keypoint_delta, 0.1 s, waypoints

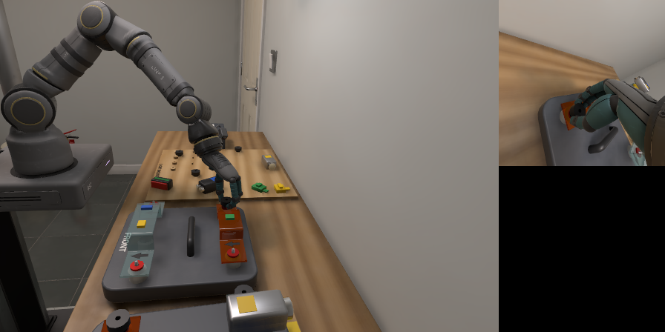R -35 350 595, 0 100 1, 69 1 -73, 19, tips 10 23 104, 20 55 105, 5 55 105. Base. Camera 424, 2 40 92, 100 -5 0

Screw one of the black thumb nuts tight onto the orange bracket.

R500500500515500493486500507t505529488i498486495m500486494 B500499500
